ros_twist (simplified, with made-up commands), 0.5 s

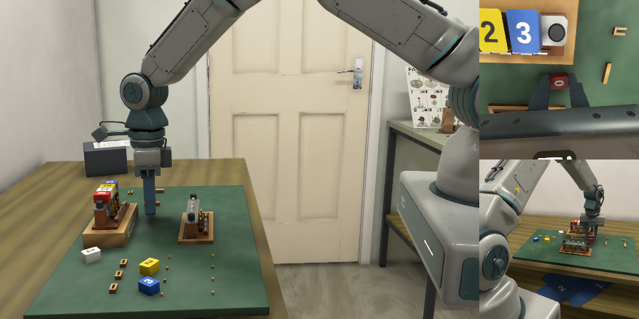R 653 -43 44, 0 0 -100, 32 -95 0, 25. Base. Camera 347 778 354, 15 -96 -25, -99 -15 0

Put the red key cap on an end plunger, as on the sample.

twist: {linear: {x: -0.100, y: 0.071, z: 0.074}, angular: {x: 0.00, y: -0.01, z: 1.57}}
gripper: {position: 0.000}
cmd_vel: {linear: {x: 0.000, y: 0.000}, angular: {z: 0.000}}
